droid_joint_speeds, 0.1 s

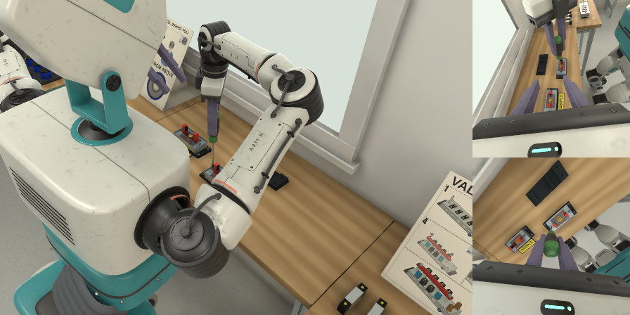R joints 114 -1 -100 77 -64 86 130, 430 69 188, 0 0 -100, -82 -57 0, 29. L joints 95 76 -84 98 -44 74 114, 452 243 238, 10 -76 -64, -99 -8 -7, 60. Torso joints 311. Base. Camera -213 -504 844, 60 45 -66, 64 -77 6

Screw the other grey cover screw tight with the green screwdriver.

[0.00, 0.01, 0.00, 0.01, 0.00, 0.00, 0.01, 1.00, 0.00, 0.00, 0.00, 0.01, 0.00, 0.00, 0.01, 0.53, 0.000, 0.000, 0.000, 0.00]
